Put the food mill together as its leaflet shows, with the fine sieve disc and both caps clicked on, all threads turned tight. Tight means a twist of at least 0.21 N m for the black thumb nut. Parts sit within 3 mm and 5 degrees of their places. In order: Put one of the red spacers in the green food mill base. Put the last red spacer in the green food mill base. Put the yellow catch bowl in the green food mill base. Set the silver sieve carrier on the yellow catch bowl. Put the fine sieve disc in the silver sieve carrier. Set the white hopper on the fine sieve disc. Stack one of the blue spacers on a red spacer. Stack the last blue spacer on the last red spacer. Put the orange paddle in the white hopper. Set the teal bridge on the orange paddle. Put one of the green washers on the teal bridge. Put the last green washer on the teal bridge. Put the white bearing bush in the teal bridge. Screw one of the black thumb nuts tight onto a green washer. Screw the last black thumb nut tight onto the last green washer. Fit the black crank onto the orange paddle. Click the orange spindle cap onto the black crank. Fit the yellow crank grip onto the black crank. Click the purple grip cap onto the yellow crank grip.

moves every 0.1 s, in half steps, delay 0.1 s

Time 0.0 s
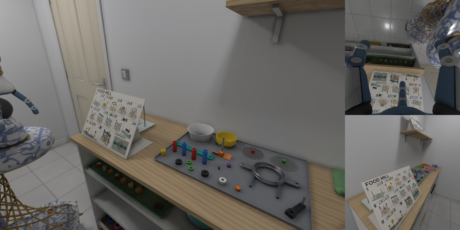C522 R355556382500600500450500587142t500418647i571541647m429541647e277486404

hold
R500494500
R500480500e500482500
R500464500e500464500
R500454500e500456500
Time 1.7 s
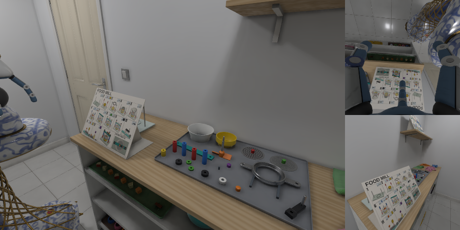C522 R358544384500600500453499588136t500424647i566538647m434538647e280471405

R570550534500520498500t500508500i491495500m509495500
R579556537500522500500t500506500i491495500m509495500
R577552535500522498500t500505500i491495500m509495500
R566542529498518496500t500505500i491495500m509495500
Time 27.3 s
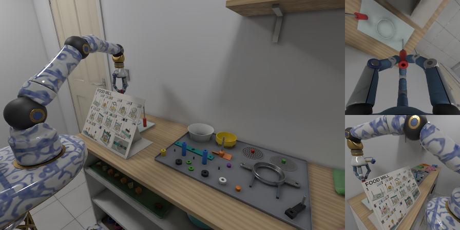C522 R416565523500600500418500557015t500486646i514508646m486509646e396499444

R500500500
R501500498
hold
Ri486491492m515493492
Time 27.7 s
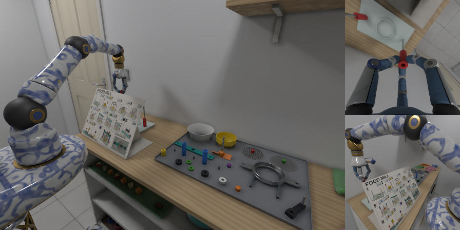C522 R416566523500600500418500557015t500486646i514509645m486507646e396499444

hold
hold
R500512500
R500524500502500501500
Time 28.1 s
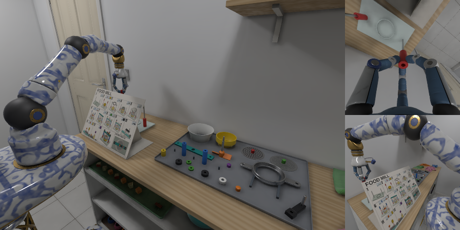C522 R416566523500600500418500557015t500486646i514508645m486508646e396499444

R502536501508500509500
R503544499513500519500
R506552496518500527500e534492480
R507566498521500532500
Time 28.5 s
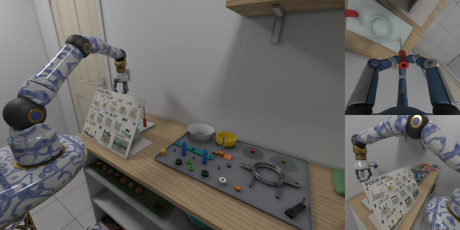C522 R417574523491599507418489557015t500486646i514509646m486508646e399498442

R505556497523500533500
R503554497525500534500
R503560499523500533500
R503564499521500530500t500505498i489492494m511494495
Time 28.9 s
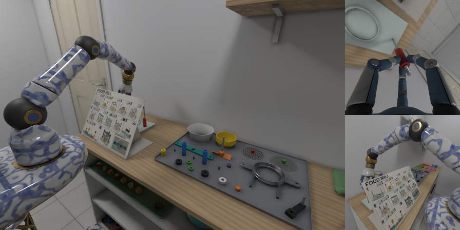C522 R417587523468592523424461552015t500487645i515510647m486508646e410499438

R500564500514500520500t500505498i488490493m512494494
R498562499508500509500t500506498i485489491m514493492
R497550501t500508497i483489489m516492491
R497534501i482489489m516492490
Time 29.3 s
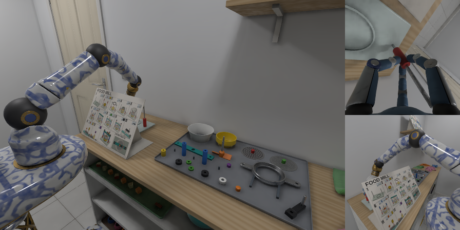C522 R417600522457585530430448548016t500487644i516510647m486508646e421506437

R497526501
R497522503
hold
R497504501
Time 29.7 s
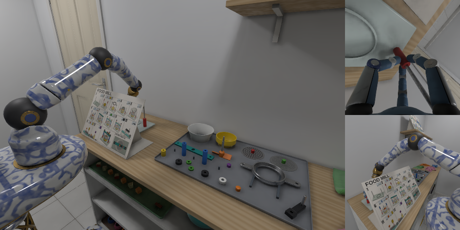C522 R418606523457585531430448548016t500487644i516510647m486508646e422510438

hold
hold
Rt500505498i486491491m513495493
Rt500502499i495497497m504498498
Rt500499500i501500500m499500500
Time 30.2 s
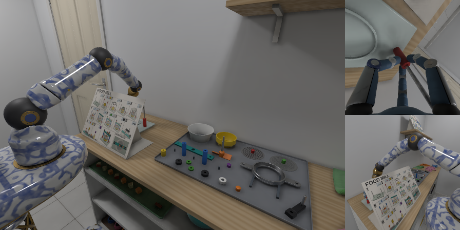C522 R418606522457585531430448548016t500487644i516510647m486508646e422510438

Ri501501500m499500500
Rt500498501i501501500m499501500
Rt500497500i502501499m499501499
Rt500493501i504502500m495503500
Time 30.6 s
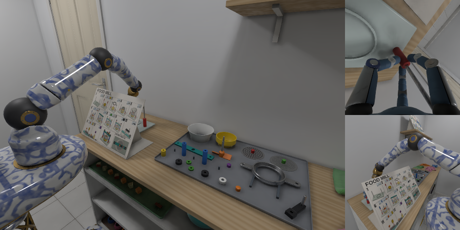C522 R417606523457585531430447548020t500486644i518511647m484509647e422510438

Rt500489501i505502500m494504500
Rt500489502
Rt500495501
hold
